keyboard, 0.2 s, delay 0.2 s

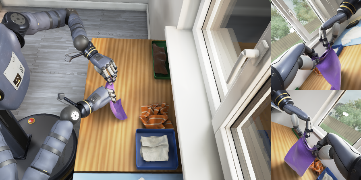R -70 890 614, 40 80 44, 57 -60 57, 0, tips 15 43 125, 21 54 127, 3 50 126, -13 47 122, -28 49 110. L -71 892 701, 44 79 -42, -58 61 54, 0, tips 16 -48 122, 22 -58 127, 4 -57 126, -12 -47 121, -27 -51 109. Base. Camera 1846, 4 80 59, 100 -5 0

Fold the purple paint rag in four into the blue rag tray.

R> d19 r17 s17 j1 L> d19 r16 s17 j1 index 0 -1 1 ring 0 -1 0
